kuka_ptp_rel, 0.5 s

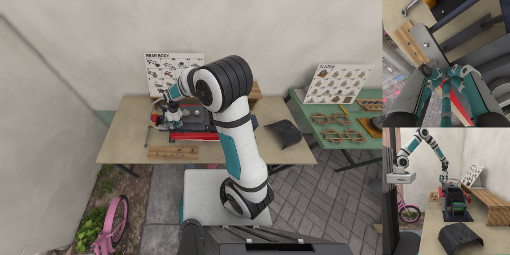R joints -33 31 105 5 43 114, 491 299 200, -3 5 -100, 9 -99 -6, 20, tips 0 -18 146, 17 -6 146, 11 15 146, -11 15 146, -17 -5 146. Torso joints 713. Base. Head 0 57. Camera 12 189 906, 54 0 -84, 0 -100 0

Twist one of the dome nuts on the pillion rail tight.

PTP_REL {A1 0.04, A2 -0.04, A3 0.14, A4 0.12, A5 -0.22, A6 -55.35}
GRIP(20.6)
SET_index({index_x -0.2, index_y 1.0, index_z 0.0})
